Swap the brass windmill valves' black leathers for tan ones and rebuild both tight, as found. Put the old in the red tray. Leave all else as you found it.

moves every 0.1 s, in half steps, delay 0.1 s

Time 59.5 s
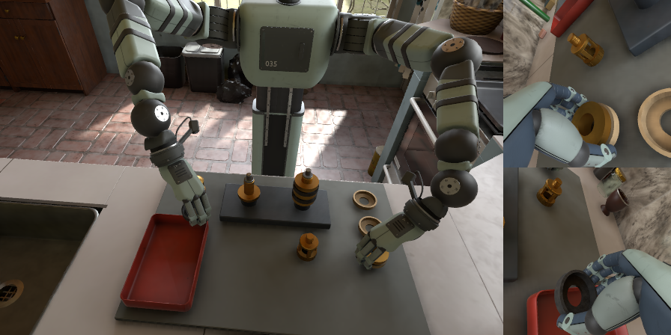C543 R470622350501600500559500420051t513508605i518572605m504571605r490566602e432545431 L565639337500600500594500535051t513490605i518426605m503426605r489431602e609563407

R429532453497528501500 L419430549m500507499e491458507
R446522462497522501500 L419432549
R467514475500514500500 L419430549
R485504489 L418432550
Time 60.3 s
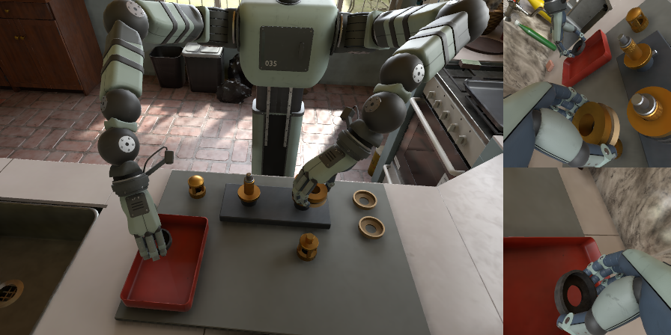C543 R453629338500600500540500409051t513508605i518572605m504571605r490566602e434553425 L531612356500600500594500535051t513491605i518427606m503427606r489433602e604546411

L403494557e443496485
L404502558e440502484
L412506554
L436508540
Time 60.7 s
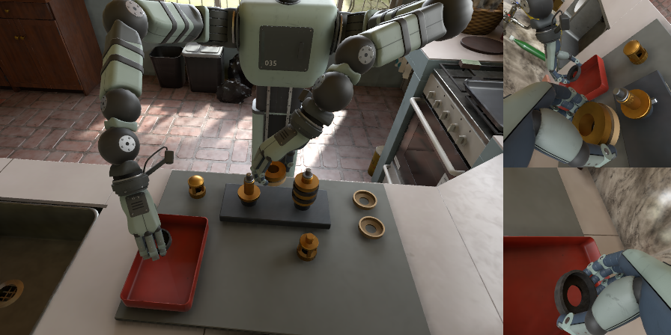C543 R453629338500600500540500409051t513508605i518572605m504571605r490566602e434553425 L510610367500600500594500535051t513491605i518427606m503427606r489433602e593543409

L459510526
L484506513
hold
hold
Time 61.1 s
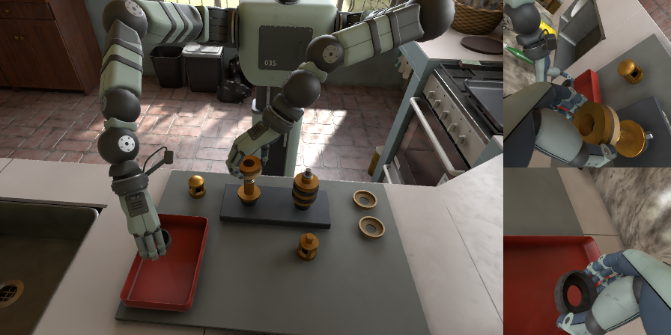C543 R453629338500600499540499409051t513508605i518572605m504571605r490566602e433553425 L500612373500600500594500535051t513491605i518427606m503427606r489433602e586543408

hold
hold
hold
R503496503
